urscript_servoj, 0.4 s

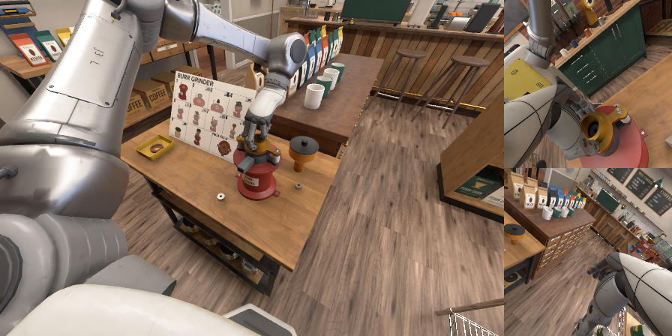R joints 16 106 31 109 -75 94 -150, 407 -389 444, 0 0 -100, 100 0 0, 104, tips 9 -10 133, 25 112 135, 7 113 135, -11 113 131. L joints 111 52 -118 82 -40 100 25, 541 205 216, 0 -1 -100, 99 -16 0, 47, tips 13 -18 134, 26 -81 136, 7 -81 135, -12 -47 60. Torso joints 646. Base. Head 25 45. Camera 129 33 546, 64 30 -71, 42 -91 0
servoj([0.2799, 1.8556, 0.5390, 1.8941, -1.3088, 1.6389, -2.6136]) # right
rq_move(0) # right
set_thumb([0.009, -0.010, 0.133]) # right
set_index([0.025, 0.112, 0.135]) # right
set_middle([0.007, 0.113, 0.135]) # right
set_ring([-0.011, 0.113, 0.131]) # right
servoj([1.9344, 0.9155, -2.0612, 1.4241, -0.7014, 1.7471, 0.4311]) # left
rq_move(139) # left
set_thumb([0.013, -0.018, 0.134]) # left
set_index([0.026, -0.081, 0.136]) # left
set_middle([0.007, -0.081, 0.135]) # left
set_ring([-0.012, -0.047, 0.060]) # left
set_torso([0.646])
set_base([0.000, 0.000, 0.0000])
set_head([0.4326, 0.7912])

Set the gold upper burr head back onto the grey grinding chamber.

servoj([0.2803, 1.8540, 0.5399, 1.8948, -1.3096, 1.6402, -2.6133]) # right
servoj([1.9330, 0.9107, -2.0595, 1.4208, -0.7009, 1.7461, 0.4327]) # left
rq_move(175) # left
set_thumb([0.014, -0.054, 0.124]) # left
set_index([0.025, -0.063, 0.132]) # left
set_middle([0.006, -0.063, 0.130]) # left
set_ring([-0.011, -0.046, 0.060]) # left
set_base([0.000, 0.000, -0.0003])
